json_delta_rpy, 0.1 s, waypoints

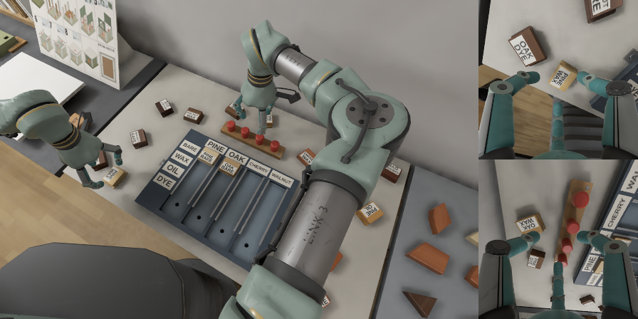R 598 -263 88, -1 0 -100, -70 71 0, 67, tips 0 -41 147, 36 21 147, -36 21 147. L 426 153 59, 0 0 -100, 58 -82 0, 67, tips 0 42 147, 36 -21 147, -36 -21 147. Base. Camera 163 -249 655, 46 5 -88, 7 -100 -2

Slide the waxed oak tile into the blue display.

{"right": {"position": {"x": 49.4, "y": -26.6, "z": -10.6}, "rotation": {"roll": -0.3, "pitch": -0.3, "yaw": -33.8}, "thumb": {"thumb_x": 0.0, "thumb_y": -0.3, "thumb_z": 0.0}, "index": {"index_x": 0.1, "index_y": 0.0, "index_z": 0.0}, "middle": {"middle_x": 0.6, "middle_y": 0.2, "middle_z": -0.3}}, "left": {"position": {"x": 0.1, "y": 1.0, "z": -0.2}, "rotation": {"roll": 0.0, "pitch": -0.2, "yaw": 0.0}, "thumb": {"thumb_x": 0.0, "thumb_y": 0.3, "thumb_z": 0.0}, "index": {"index_x": 0.3, "index_y": -0.2, "index_z": 0.1}, "middle": {"middle_x": -0.3, "middle_y": -0.2, "middle_z": 0.1}}, "base": {"forward": 0.0, "left": 0.1, "turn_left": 0.0}}
